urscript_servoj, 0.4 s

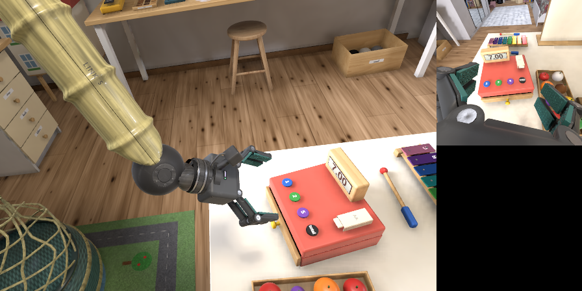R joints 133 22 -44 109 -30 40 -123, 643 -807 228, 67 -48 -57, -71 -63 -31, 112. Torso joints 490. Camera 372 -1005 697, 45 55 -70, 67 -73 -13
servoj([2.3214, 0.3853, -0.7734, 1.9004, -0.5292, 0.6897, -2.1432])
rq_move(0)
set_torso([0.490])

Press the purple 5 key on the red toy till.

halt
